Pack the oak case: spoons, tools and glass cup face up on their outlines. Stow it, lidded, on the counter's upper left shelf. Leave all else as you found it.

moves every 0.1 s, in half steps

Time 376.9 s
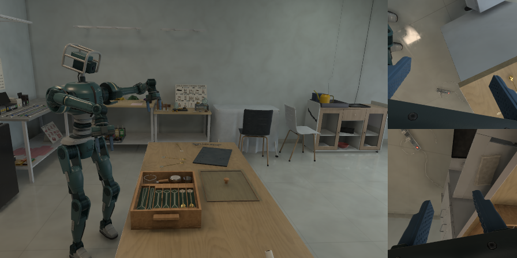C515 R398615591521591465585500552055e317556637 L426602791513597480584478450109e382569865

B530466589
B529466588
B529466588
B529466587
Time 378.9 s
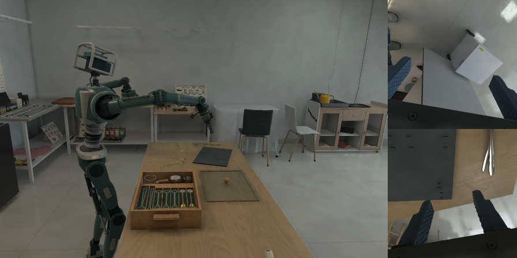C515 R536616701541591501497500600055e455556654 L376602825524597501585478548109e290569824

B510488530
B508490525
B506491521
B504493516
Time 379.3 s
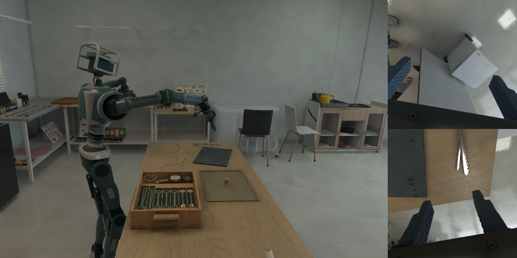C515 R540616715541591504489500599055e464556661 L371603826524597503581478554109e285569818

B503496510
B502498504
hold
hold
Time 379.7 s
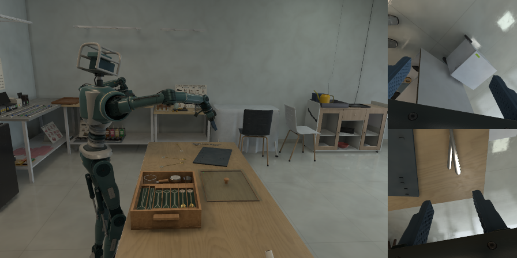C515 R541616718541591505488500599055e466556662 L370603826524597504580478556109e285569816

hold
hold
hold
R493508500499500506460
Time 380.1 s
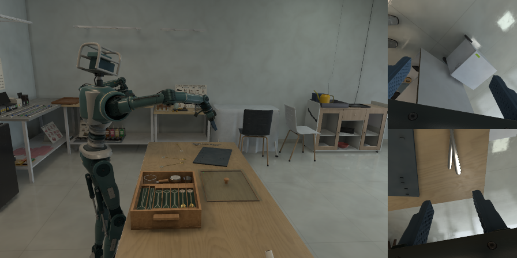C515 R541616717540591505488500599054e466556662 L370602826524597504580478556109e285569816

R481520501499500510460
R464538504498502518460
R450554504496502527500
R437564506496502534500
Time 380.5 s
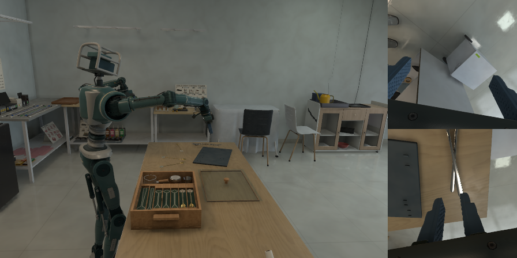C515 R533625718526597503489500599018e466559664 L370602826524597504580478556109e285569816

R431570505497504538500
R434570505496504537500
R444566506497502531500
R464554504499500520500
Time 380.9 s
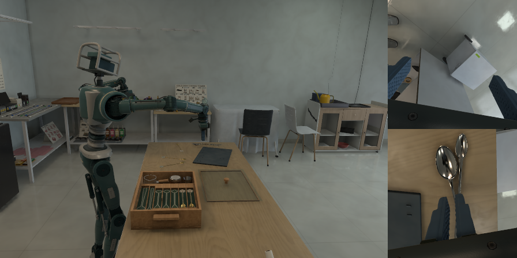C515 R520639719502600500490500600010e467567668 L370602826524597504580478556109e285569816

R486542500
R497528499
R500518500
R501510502
